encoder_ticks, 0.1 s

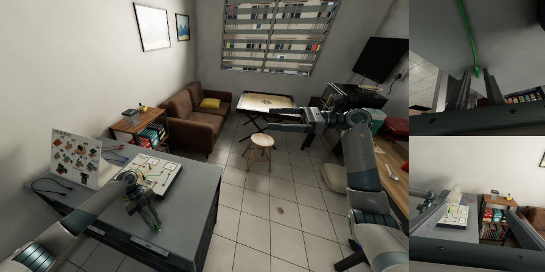R joints 34 41 11 97 -74 81 -42, 647 -343 473, 46 88 -16, 89 -46 2, 128. L joints 34 34 -46 87 82 -98 -100, 479 188 21, -43 -40 -81, 68 -73 0, 28. Torso joints 846. Base. Camera 143 -10 767, 81 -8 -59, -10 -99 0
2433,2515,2169,3149,1202,2975,1571,128,2437,2440,1521,3036,2981,935,908,28,846,0,0,2048

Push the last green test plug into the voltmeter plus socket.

2432,2514,2169,3148,1202,2975,1571,128,2435,2438,1519,3031,2977,939,904,28,846,0,0,2048
